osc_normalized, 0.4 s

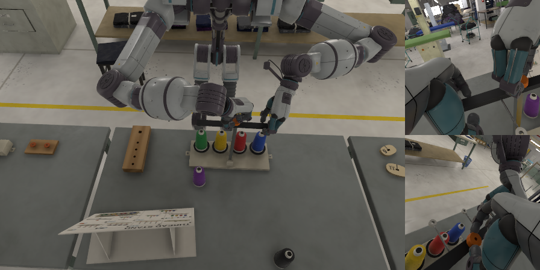R 575 73 1083, -4 5 -100, -50 86 7, 10, tips 19 37 133, 31 79 136, 8 56 86. L 572 177 1062, 13 -35 -93, -99 -2 -13, 21, tips 24 -29 134, 25 -87 135, 9 -54 93. Base. Camera 1183 -31 1850, -58 -2 -81, -5 100 0

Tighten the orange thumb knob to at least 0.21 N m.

[0.000, 0.000, 0.000, 0.000, 0.000, 0.000, 0.77, 0.003, -0.055, 0.017, -0.014, 0.068, 0.019, 0.000, 0.000, 0.000, 0.000, 0.000, 0.000, 0.000, 0.000, 0.000, 0.64, 0.000, 0.000, 0.000, 0.000, 0.000, 0.000, 0.000, 0.000, 0.000, 0.000, 0.000, 0.000]
